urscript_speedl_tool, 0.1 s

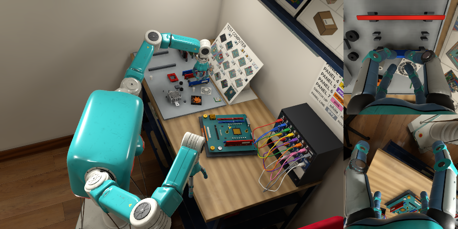R 119 1085 669, 0 100 -1, -14 1 99, 126, tips 0 -73 123, 72 0 123, 0 72 123, -72 0 123. L 235 1259 1467, -1 100 1, 42 0 91, 25, tips 0 19 123, 19 0 123, 0 -20 123, -19 0 123. Base. Camera 1326, 4 73 68, 100 -5 0

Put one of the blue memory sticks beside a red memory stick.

speedl(in_tool([0.000, 0.000, 0.000, 0.00, 0.00, 0.00]), a=5) # right
rq_move(0) # right
set_thumb([0.000, 0.000, 0.000]) # right
set_index([0.000, 0.000, 0.000]) # right
set_middle([0.000, 0.000, 0.000]) # right
set_ring([0.000, 0.000, 0.000]) # right
speedl(in_tool([-0.001, -0.001, 0.040, 0.00, 0.00, 0.00]), a=5) # left
rq_move(203) # left
set_thumb([0.000, 0.000, 0.000]) # left
set_index([0.000, 0.000, 0.000]) # left
set_middle([0.000, 0.000, 0.000]) # left
set_ring([0.000, 0.000, 0.000]) # left
set_base([0.000, 0.000, 0.00])
